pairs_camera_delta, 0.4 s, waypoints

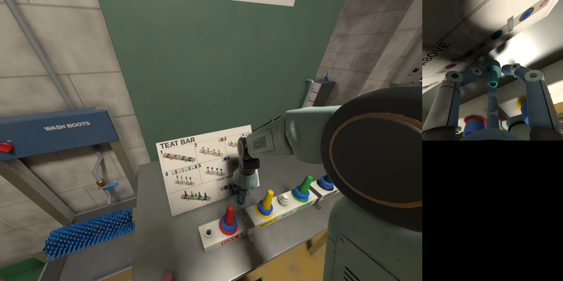R 130 230 600, 0 82 57, 75 37 -54, 28, tips 0 -20 146, 23 13 146, -17 9 147. Base. Camera 574, 0 -83 -56

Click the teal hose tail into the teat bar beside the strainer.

position x=+0 y=+2 z=+1 grip=-8 thumb thumb_x=+0 thumb_y=+6 thumb_z=+0 index index_x=+1 index_y=+1 index_z=+0 middle middle_x=+6 middle_y=-4 middle_z=+0 | base forward=+0 left=+0 turn_left=+0.0
